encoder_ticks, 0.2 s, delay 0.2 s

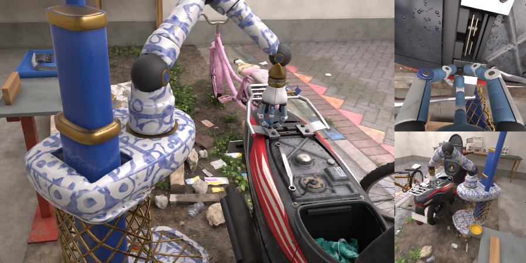R joints -14 50 -53 109 53 50 83, 454 -197 56, -1 0 -100, -87 -50 1, 17, tips 0 -17 145, 14 8 146, -14 8 146. Torso joints 479. Base. Camera -671 -775 705, 68 55 -49, 64 -76 3
1893,2616,1442,3290,2647,2617,2988,17,0,-17,145,14,8,146,-14,8,146,479,0,0,2048

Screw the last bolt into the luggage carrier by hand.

1977,2546,1566,3290,2520,2554,2448,20,0,-17,146,16,9,146,-15,9,147,478,0,0,2048
